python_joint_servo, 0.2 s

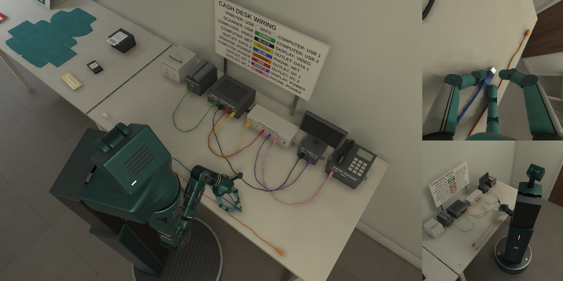R joints -80 -9 128 -33 -92 149, 275 193 23, 63 -40 -67, -19 -91 37, 28, tips 0 -22 153, 19 11 153, -19 11 152. Torso joints 594. Base. Camera 327 -262 1292, -17 51 -85, 96 27 -3
arm.servo_j([-1.404, -0.163, 2.239, -0.579, -1.608, 2.597])
arm.gripper.move(0.028)
arm.move_thumb(0.000, -0.022, 0.153)
arm.move_index(0.019, 0.011, 0.153)
arm.move_middle(-0.019, 0.011, 0.152)
torso.move(0.594)
base.move(0.000, 0.000, 0.000)

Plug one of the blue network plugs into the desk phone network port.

arm.servo_j([-1.404, -0.170, 2.234, -0.578, -1.592, 2.607])
arm.gripper.move(0.024)
arm.move_thumb(0.000, -0.019, 0.153)
arm.move_index(0.016, 0.009, 0.153)
arm.move_middle(-0.017, 0.010, 0.152)
